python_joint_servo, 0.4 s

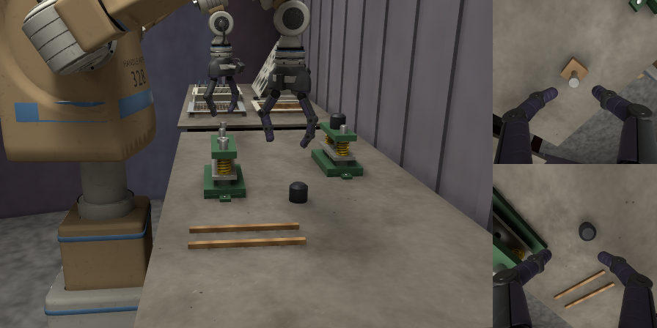R joints 121 5 -114 90 -69 30 -145, 400 -104 135, -1 0 -100, 76 -65 -1, 63, tips 0 -40 146, 0 39 147. L joints 133 43 -120 136 -69 20 -141, 290 280 125, 0 0 -100, -77 -64 0, 46, tips 0 31 146, 0 -31 146. Torso joints 481. Base. Camera 214 -995 360, 11 95 -30, 99 -11 0
right.servo_j([2.116, 0.091, -1.983, 1.569, -1.207, 0.524, -2.539])
right.gripper.move(0.063)
right.move_thumb(0.000, -0.040, 0.146)
right.move_index(0.000, 0.039, 0.147)
left.servo_j([2.321, 0.756, -2.097, 2.378, -1.205, 0.347, -2.466])
left.gripper.move(0.046)
left.move_thumb(0.000, 0.031, 0.146)
left.move_index(0.000, -0.031, 0.146)
torso.move(0.481)
base.move(0.000, 0.000, 0.000)

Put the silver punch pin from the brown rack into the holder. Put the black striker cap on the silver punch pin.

right.servo_j([1.986, 0.095, -2.046, 1.486, -1.164, 0.418, -2.455])
right.gripper.move(0.062)
right.move_index(0.000, 0.040, 0.147)
left.servo_j([2.321, 0.756, -2.096, 2.379, -1.205, 0.348, -2.465])
left.move_thumb(0.000, 0.032, 0.146)
left.move_index(0.000, -0.032, 0.146)
